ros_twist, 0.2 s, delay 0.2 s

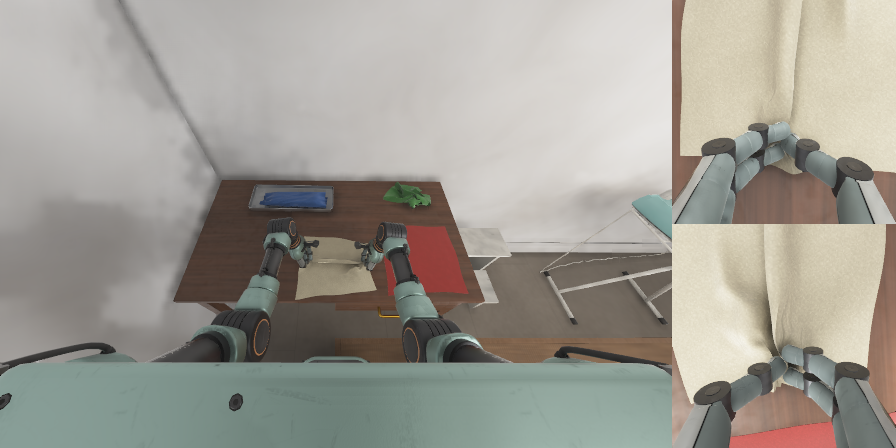R 509 -104 829, 8 21 -98, 100 -6 7, 0, tips 0 -6 143, 12 6 145, -12 6 145. L 517 124 828, 5 -24 -97, -100 3 -6, 0, tips 0 6 143, 12 -3 143, -12 -6 145. Base. Head 0 55. Camera 127 25 1630, 57 -1 -82, 0 -100 2

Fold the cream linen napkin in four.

right_twist: {linear: {x: 0.001, y: -0.002, z: 0.030}, angular: {x: 0.03, y: 0.14, z: 0.05}}
right_gripper: {position: 0.000}
right_thumb: {thumb_x: 0.000, thumb_y: 0.000, thumb_z: 0.000}
right_index: {index_x: 0.000, index_y: 0.000, index_z: 0.000}
right_middle: {middle_x: 0.000, middle_y: 0.000, middle_z: 0.000}
left_twist: {linear: {x: 0.002, y: 0.000, z: 0.031}, angular: {x: -0.03, y: 0.12, z: -0.03}}
left_gripper: {position: 0.000}
left_thumb: {thumb_x: 0.000, thumb_y: 0.000, thumb_z: 0.000}
left_index: {index_x: 0.000, index_y: 0.000, index_z: 0.000}
left_middle: {middle_x: 0.000, middle_y: 0.000, middle_z: 0.000}
cmd_vel: {linear: {x: 0.000, y: 0.000}, angular: {z: 0.00}}
head: {pan: 0.00, tilt: 0.00}
